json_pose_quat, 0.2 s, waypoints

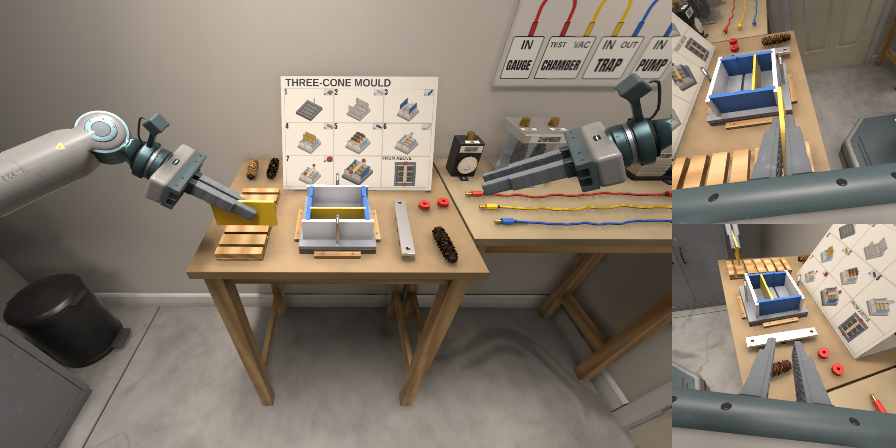R 590 -284 175, 34 74 -58, 91 -42 0, 24. L 594 173 108, 0 -81 -58, -100 0 0, 5. Base. Head 0 40. Camera 139 0 458, 76 0 -65, 0 -100 0
{"right": {"position": [0.590, -0.284, 0.175], "rotation": [0.248, -0.748, -0.478, -0.388], "gripper": 0.024}, "left": {"position": [0.594, 0.173, 0.108], "rotation": [0.325, 0.629, -0.629, 0.322], "gripper": 0.005}, "base": [0.000, 0.000, 0.000], "head": [0.001, 0.699]}

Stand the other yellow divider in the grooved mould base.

{"right": {"position": [0.591, -0.285, 0.175], "rotation": [0.247, -0.750, -0.475, -0.389]}, "left": {"position": [0.625, 0.114, 0.120], "rotation": [0.327, 0.626, -0.630, 0.324], "gripper": 0.000}, "head": [0.000, 0.700]}
